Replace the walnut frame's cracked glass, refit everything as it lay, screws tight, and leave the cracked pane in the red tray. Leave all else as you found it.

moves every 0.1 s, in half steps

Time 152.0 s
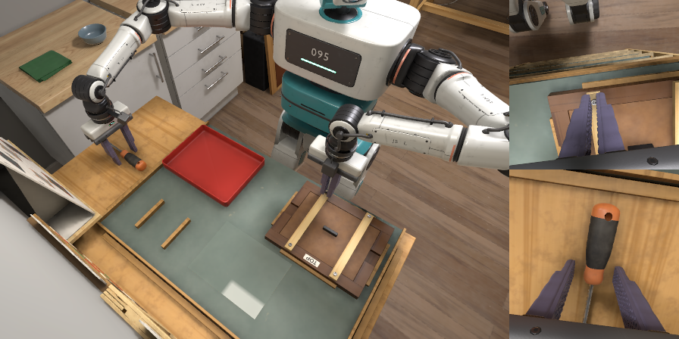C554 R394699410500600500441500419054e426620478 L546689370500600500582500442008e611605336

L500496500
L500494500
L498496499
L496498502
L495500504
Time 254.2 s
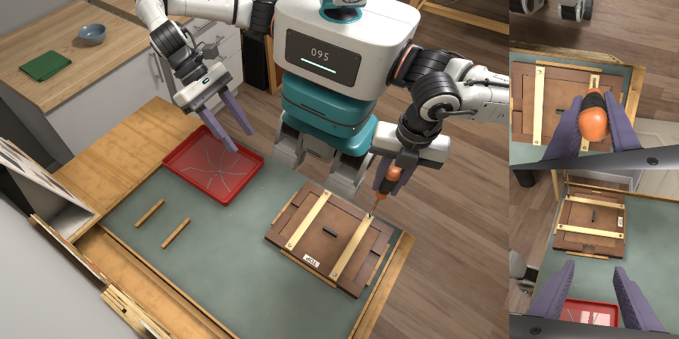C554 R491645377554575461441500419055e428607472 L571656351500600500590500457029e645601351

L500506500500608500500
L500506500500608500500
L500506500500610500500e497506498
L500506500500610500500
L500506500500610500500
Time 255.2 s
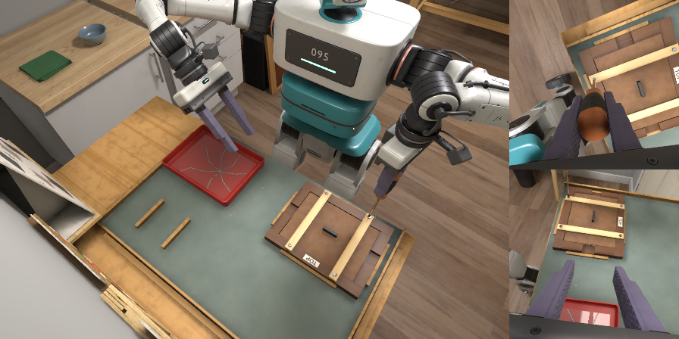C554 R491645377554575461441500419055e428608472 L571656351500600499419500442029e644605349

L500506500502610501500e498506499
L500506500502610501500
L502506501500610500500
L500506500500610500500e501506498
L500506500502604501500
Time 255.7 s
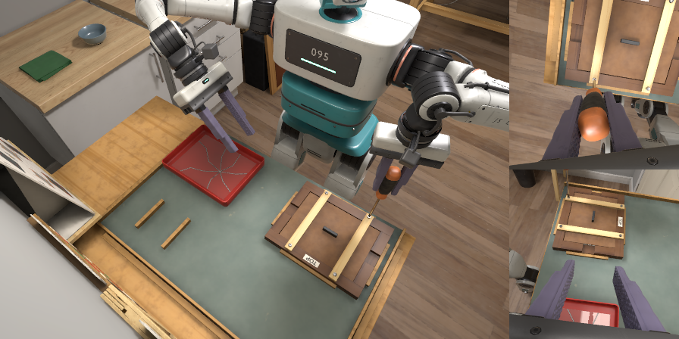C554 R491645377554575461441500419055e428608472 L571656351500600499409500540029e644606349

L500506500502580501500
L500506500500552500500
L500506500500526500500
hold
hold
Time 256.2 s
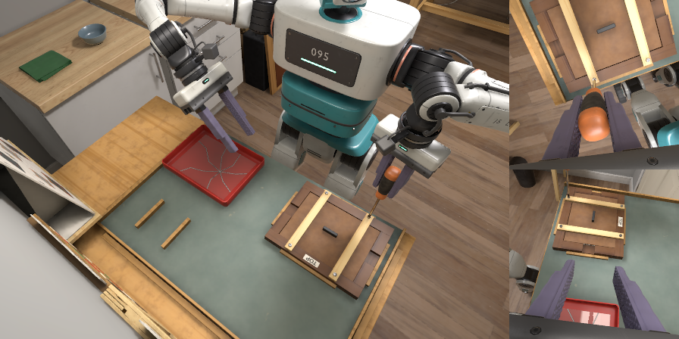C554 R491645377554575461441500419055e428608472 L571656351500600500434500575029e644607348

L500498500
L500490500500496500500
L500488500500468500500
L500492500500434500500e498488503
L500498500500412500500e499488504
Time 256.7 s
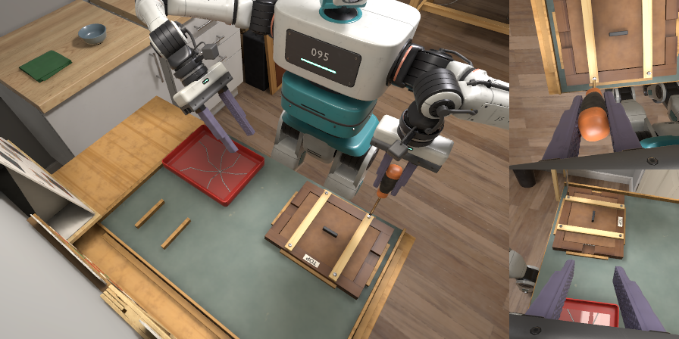C554 R491645377554575461441500419055e428608472 L571655351500600500412500548029e644606349

L498500499500400500500
L500500500500396500500
L500500500500394500500e504490505
L499500502500394500500
L499498502500394500500
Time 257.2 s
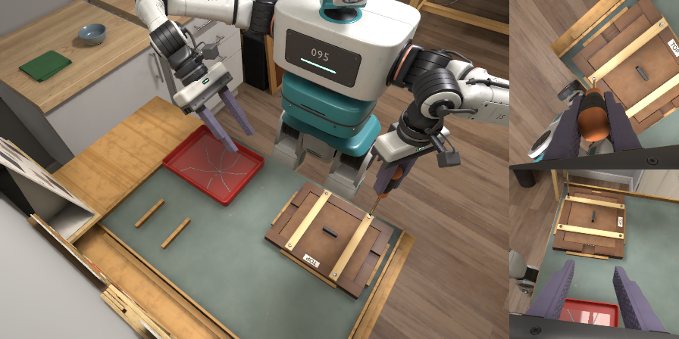C554 R491645377554575461441500419055e428608472 L571655351500600500412500452029e644604349

L500500500500394500500
L500500500500394500500e502492504
L500500500500394500500
L500498500500394500500
L500498500502394501500e501490506
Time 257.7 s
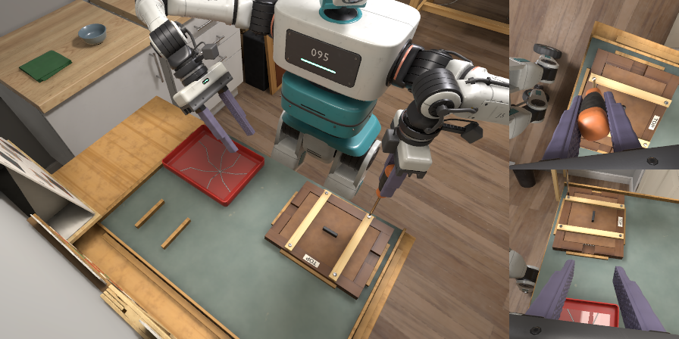C554 R491645377554575461441500419055e428608472 L571655351500600500495500400029e644602350

L500500500502394501500
L498500499500394500500
L498500499501394498500
L500500500500394500500e501488506
L500500500500394500500
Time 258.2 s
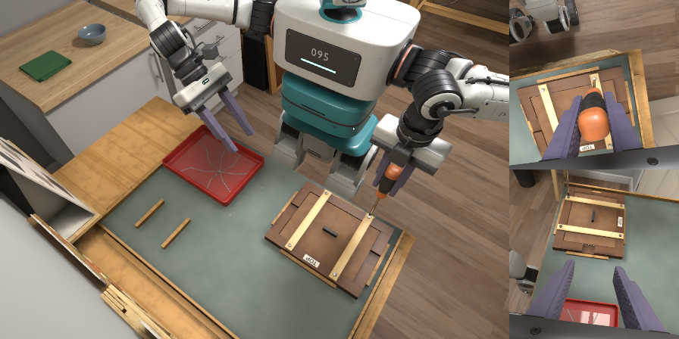C554 R491645377554575461441500419055e428607472 L571655351500600500582500443029e644600351

L500498500500394500500
L500500500500394500500
L500500500500394500500e503490507
L500500500500394500500
L501498498500396500500
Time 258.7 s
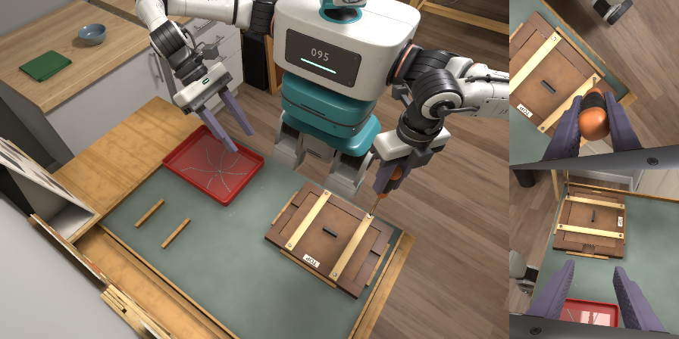C554 R491645377554575461441500419055e428608472 L570655351500600500592500540029e645598352

L501500498500404500500e501490506
L500506500500440500500
L500510503500482500500
L500512500500514500500
L500510500500540500500
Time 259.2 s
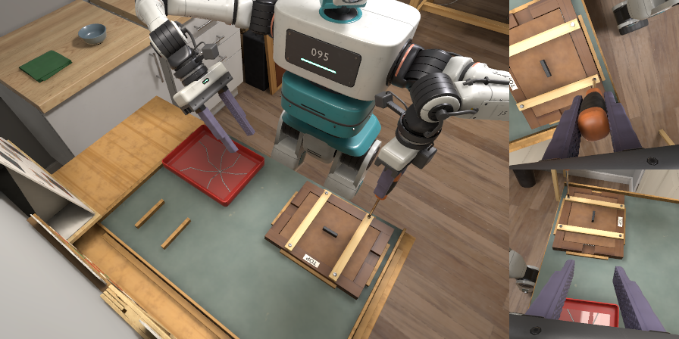C554 R491645377554575461441500419055e428608472 L571656351500600500577500563029e645597353

L500506500500572500500
L500506500500602500500e502510497
L501506498502616501500
L500506500500618500500
L500506500500618500500e498508496
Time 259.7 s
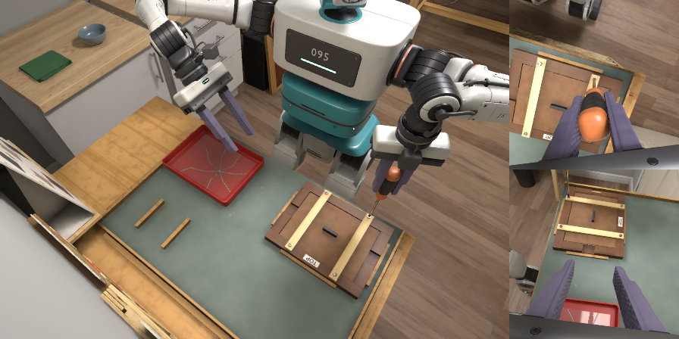C554 R491645377554575461441500419055e428608472 L571656351500600500596500471029e645600351

L500506500500618500500
L500506500500618500500
L500506500500618500500e498506496
L500506500500618500500
L500506500500618500500
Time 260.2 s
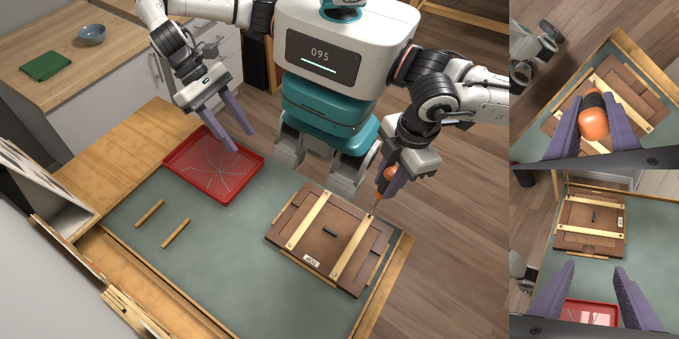C554 R491645377554575461441500419055e428608472 L570656351501600500516500401029e644602350

L500506500502618501500e504510498
L500506500502618501500
L500506500499618502500
L502506501499618502500e503510500
L501506498502618501500
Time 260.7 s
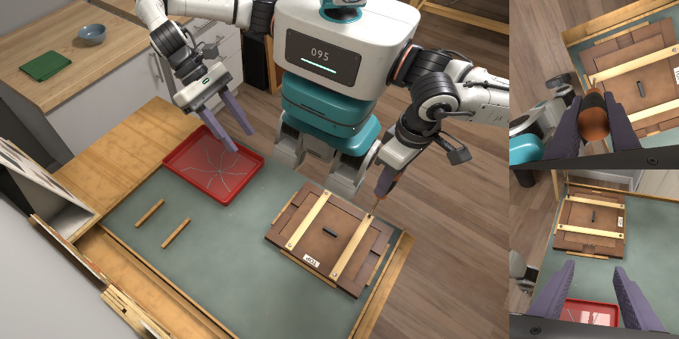C554 R491645377554575461441500419055e428608472 L571657351500600500419500442029e644604350

L501506498502618501500
L500506500500618500500e501508498
L500506500500618500500
L500506500500618500500
L501506498502612501500e503506500
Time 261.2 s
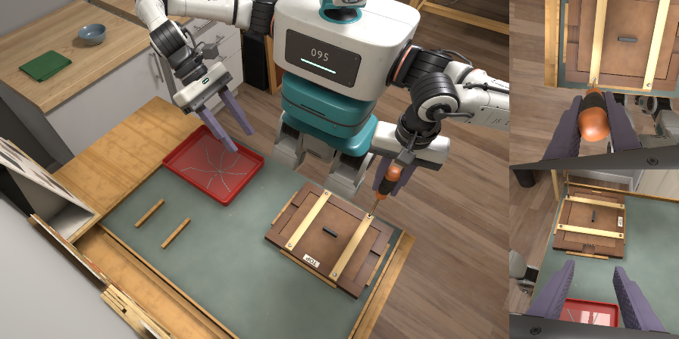C554 R491645377554575461441500419055e428608473 L571657351501600500412501547029e643606349

L500506500502586501500
L500506500500556500500
L500506500500530500500
hold
hold
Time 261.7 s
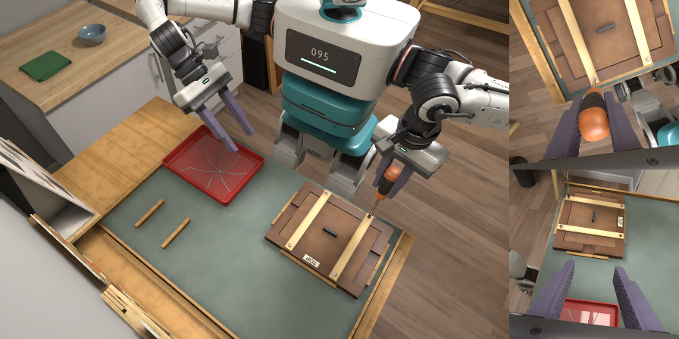C554 R491645377554575461441500419055e428608472 L571657351500600500434500575029e644606349

L500498500
L500490500500494500500
L500488500500468500500
L502494501500436500500
L500498500500412500500e502492504
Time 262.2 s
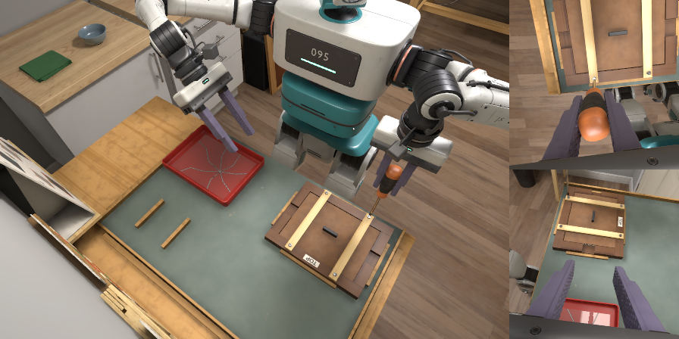C554 R491645377554575461441500419055e428608472 L571655351500600500412500548029e644606349

L500498500500400500500
L500498500500396500500
L500500500500394500500e502492504
L500500500500394500500
L499500502500394500500
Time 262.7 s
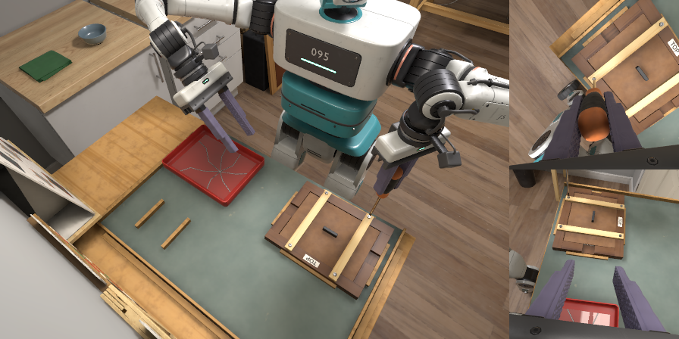C554 R491645377554575461441500419055e428607472 L571655351500600500412500452029e644604350

L499500502501394498500e500492503
L500500500501394498500
L500500500500394500500
L500500500500394500500e502492504
L500500500500394500500
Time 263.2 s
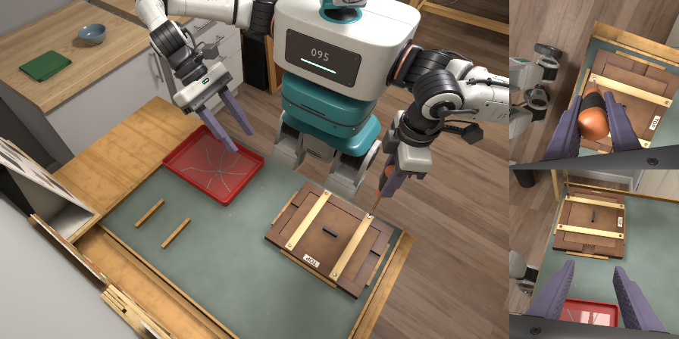C554 R491644377554575461441500419055e428608472 L571655351500600500495500400029e644602351

L498498499500394500500
L498500499501394498500e498488503
L500500500501394498500
L500498500500394500500
L500500500500394500500e504492505
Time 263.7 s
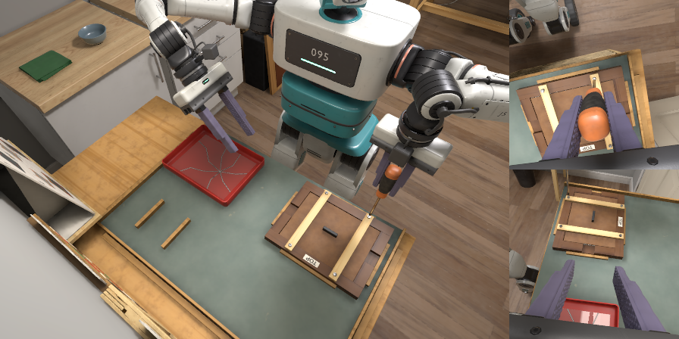C554 R491645377554575461441500419055e428608472 L571655351500600500582500443029e644600351

L500500500500394500500
L500498500500394500500
L500500500500394500500e503490507
L501500498500394500500
L500500500500396500500
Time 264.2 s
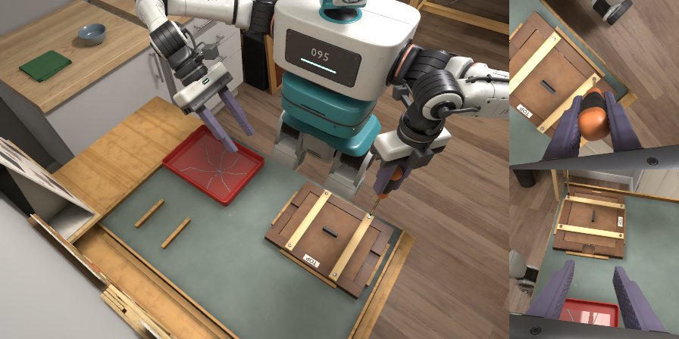C554 R491645377554575461441500419055e428608472 L571655351500600500592500540029e645597353

L500500500500402500500
L500506500500440500500
L500510500
L500512500500514500500
L500508500500540500500
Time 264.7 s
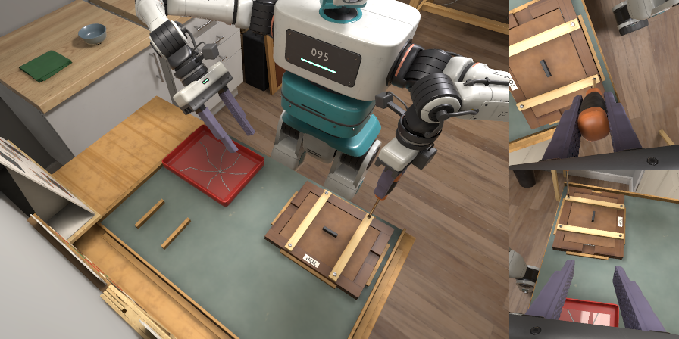C554 R491645377554575461441500419055e428608472 L571657351500600500577500563029e645598353

L500506500500574500500
L500506500500602500500
L500506500500614500500
L500506500500618500500
L500506500500618500500e502510497
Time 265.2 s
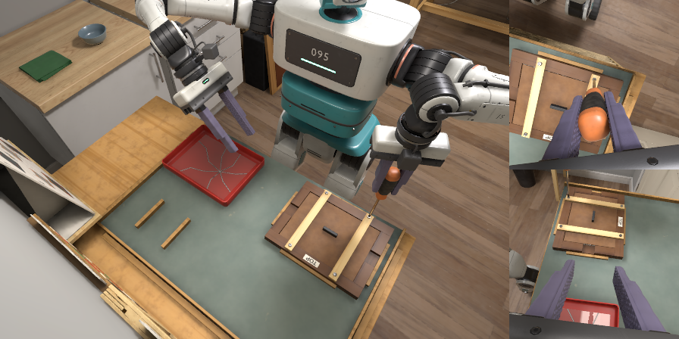C554 R491645377554575461441500419055e428608472 L570657351500600500596500471029e645601351

L500506500500618500500e504502501
L500506500500618500500
L500506500500618500500e500506497
L500506500500618500500
L500506500500618500500
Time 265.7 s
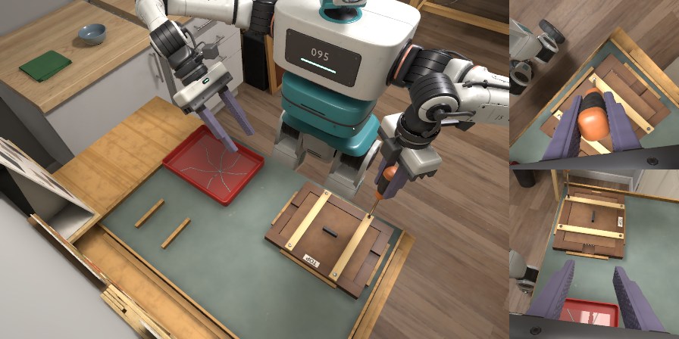C554 R491645377554575461441500419055e428608472 L570657351501600500516500401029e644602350

L500506500500618500500e504508498
L501506498502618501500
L501506498502618501500
L500506500499618502500e503508500
L500506500499618502500
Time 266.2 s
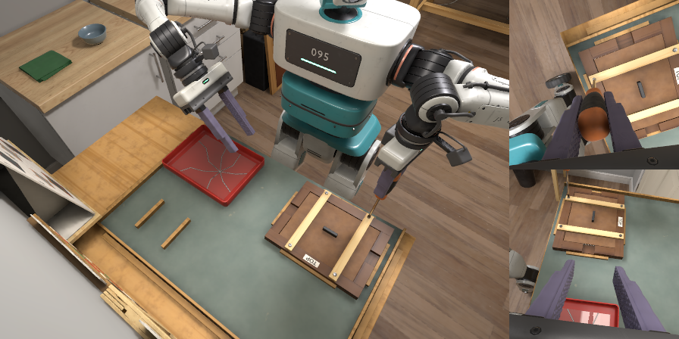C554 R491645377554575461441500419055e428608472 L571657351500600500418500442029e644604350

L500506500500618500500
L501506498502618501500
L501506498502618501500e504508501
L500506500499618502500
L500506500499614502500
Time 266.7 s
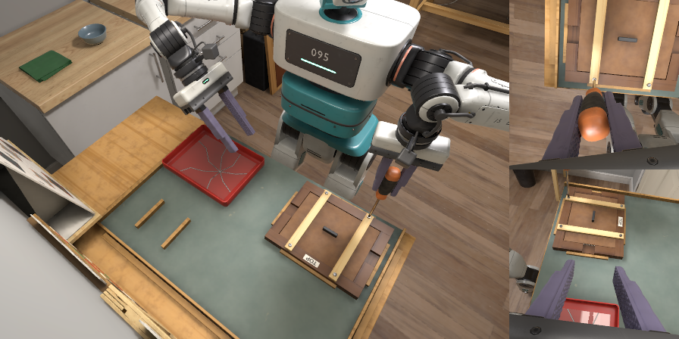C554 R491645377554575461441500419055e428608472 L571657351500600500412500547029e644606349

L500506500500586500500
L500506500500554500500e502500501
L500506500500528500500
hold
hold
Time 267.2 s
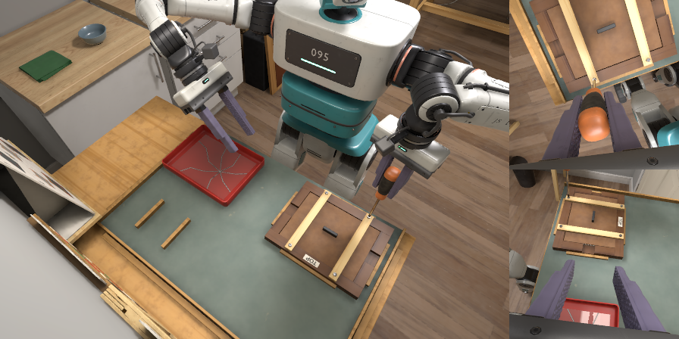C554 R491645377554575461441500419055e428608472 L571657351500600500434500575029e644606349

L501498498502502501500
L500490500502496501500
L500488500500468500500
L500492500498436499500
L500498500500412500500
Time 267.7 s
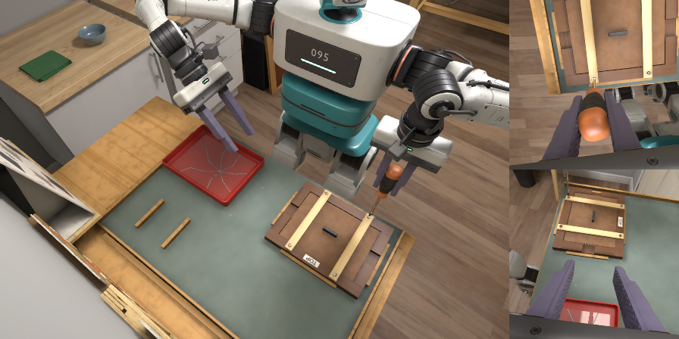C554 R491645377554575461441500419055e428608472 L571655351500600500413500549029e644606349

L500500500500400500500e502490504
L500500500500396500500
L499498502500394500500
L500500500500394500500
L500500500500394500500e499490504
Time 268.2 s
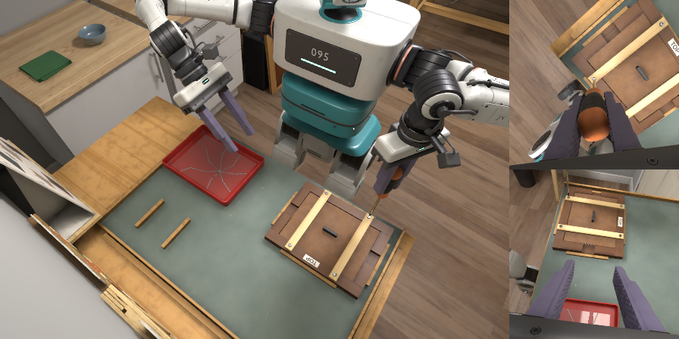C554 R491645377554575461441500419055e428608472 L571655351500600500412500452029e644604349

L500500500500394500500
L499500502501394498500
L500500500501394498500e500490503
L500500500500394500500
L500498500500394500500
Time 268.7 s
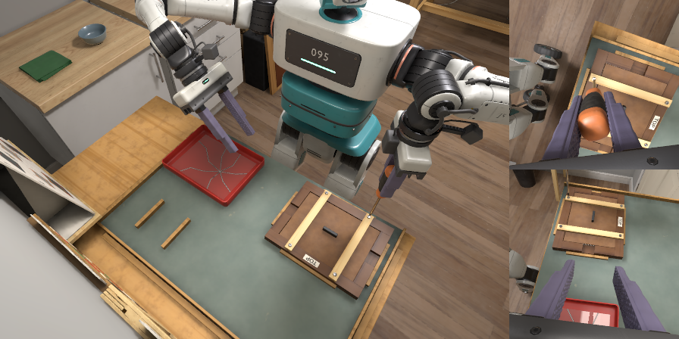C554 R491645377554575461441500419055e428608472 L571655351500600500495500400029e644602350

L500500500500394500500e499490504
L498500499500394500500
L498498499500394500500
L500500500500394500500e502492504
L500500500500394500500
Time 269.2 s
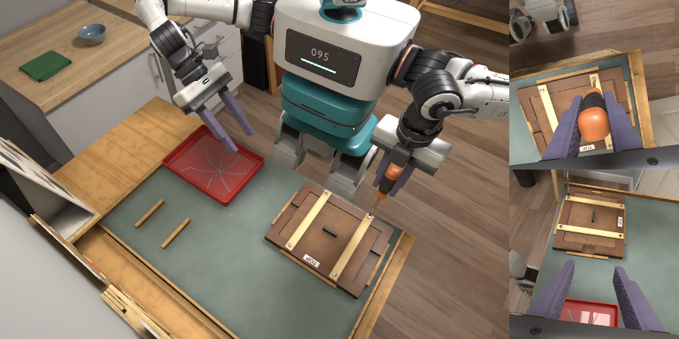C554 R491645377554575461441500419055e428608472 L571655351500600500582500443029e645600351

L500498500500394500500
L500500500500394500500e503490507
L500500500500394500500
L500498500500394500500
L500500500500394500500e504490505
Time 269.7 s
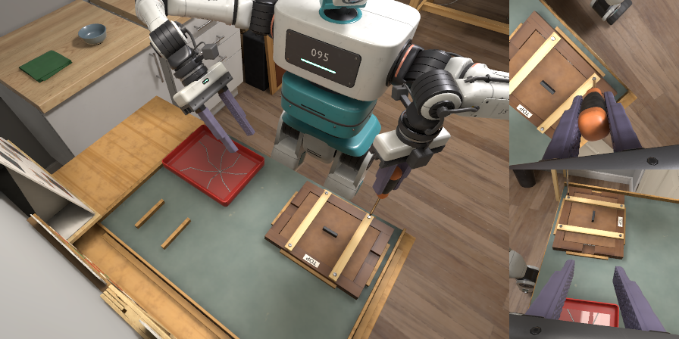C554 R491645377554575461441500419055e428608472 L571655351500600500592500540029e645598353

L500502500500402500500
L500506500500440500500e502508497
L500510500500484500500
L500512500500516500500
L500508500500538500500
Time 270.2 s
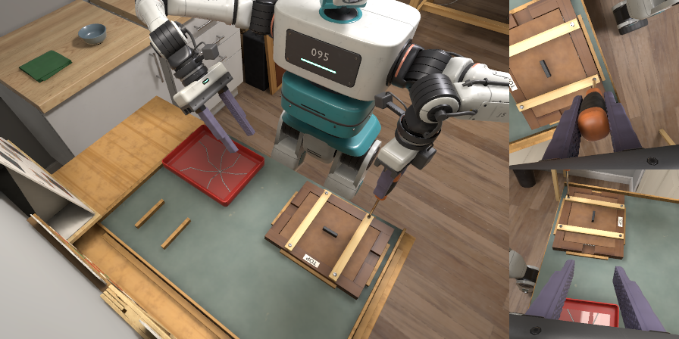C554 R491645377554575461441500419055e428608472 L570657351500600500578500563029e645598352

L500506500500572500500
L500506500502602501500
L500506500502616501500
L500506500500618500500e502508497
L500506500500618500500
